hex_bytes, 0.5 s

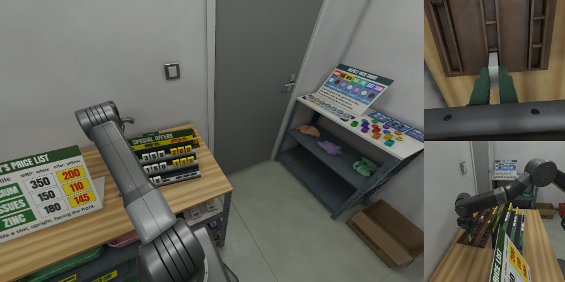R -511 663 734, 0 100 0, 29 0 -96, 11. Base. Camera 734, 0 66 75, 100 0 0

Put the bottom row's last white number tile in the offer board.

8F0960202800800800FFF800800800
